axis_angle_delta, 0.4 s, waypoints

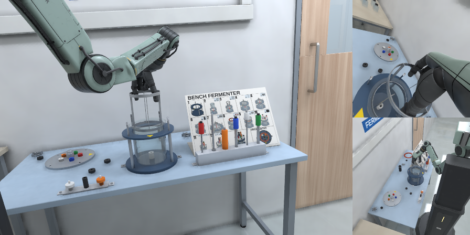R 367 440 298, -5 7 -100, -64 76 9, 56, tips 10 -1 149, 29 96 153, 8 53 90, -13 49 80. Base. Camera 340 -532 439, 15 96 -24, 98 -18 -8

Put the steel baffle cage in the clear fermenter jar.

position: -0.5 0.5 -5.8; rotation: -0.84 -0.55 0.00 2.1; gripper: 8.6; thumb: -0.3 -2.0 -0.6; index: 0.2 1.8 -0.2; middle: 0.0 0.0 0.0; ring: 0.0 0.0 0.0
base: 0.0 0.0 0.0
